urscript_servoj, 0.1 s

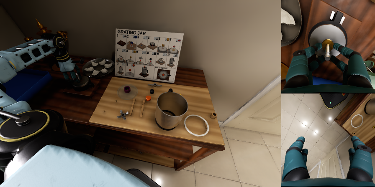R joints 155 60 -116 101 -53 115 161, 365 -298 380, 0 0 -100, 48 88 0, 112, tips 19 -66 131, 19 66 131, -19 66 131, -19 -66 131. L joints 72 100 -78 81 -86 85 -156, 329 639 84, 0 0 -100, -73 -69 0, 25, tips 19 19 131, 19 -22 131, -19 -14 129, -19 12 129. Torso joints 609. Base. Head 33 49. Camera 118 44 526, 55 36 -75, 54 -84 0
servoj([2.7059, 1.0474, -2.0225, 1.7602, -0.9302, 2.0100, 2.8034]) # right
rq_move(0) # right
set_thumb([0.019, -0.066, 0.131]) # right
set_index([0.019, 0.066, 0.131]) # right
set_middle([-0.019, 0.066, 0.131]) # right
set_ring([-0.019, -0.066, 0.131]) # right
servoj([1.2641, 1.7515, -1.3631, 1.4101, -1.5033, 1.4851, -2.7235]) # left
rq_move(198) # left
set_thumb([0.019, 0.019, 0.131]) # left
set_index([0.019, -0.022, 0.131]) # left
set_middle([-0.019, -0.014, 0.129]) # left
set_ring([-0.019, 0.012, 0.129]) # left
set_torso([0.609])
set_base([0.000, 0.000, 0.0000])
set_head([0.5728, 0.8506])

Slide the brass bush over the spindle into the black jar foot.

servoj([1.2641, 1.7509, -1.3632, 1.4085, -1.5029, 1.4849, -2.7248]) # left
set_thumb([0.019, 0.020, 0.131]) # left
set_index([0.019, -0.023, 0.131]) # left
set_middle([-0.019, -0.015, 0.129]) # left
set_ring([-0.019, 0.013, 0.129]) # left
set_base([0.000, 0.000, -0.0002])
